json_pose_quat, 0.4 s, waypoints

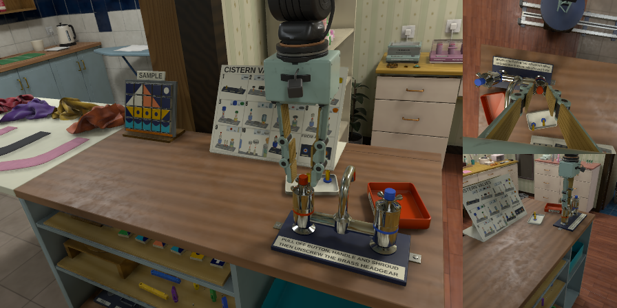R 745 -145 1024, 0 0 -100, 0 100 0, 36. Camera 141 -331 1399, 77 45 -46, 46 -88 -10
{"arm": {"position": [0.745, -0.145, 1.024], "rotation": [0.000, -0.002, 1.000, -0.002], "gripper": 0.036}}

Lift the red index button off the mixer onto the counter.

{"arm": {"rotation": [0.002, -0.002, 1.000, 0.003], "gripper": 0.009}}
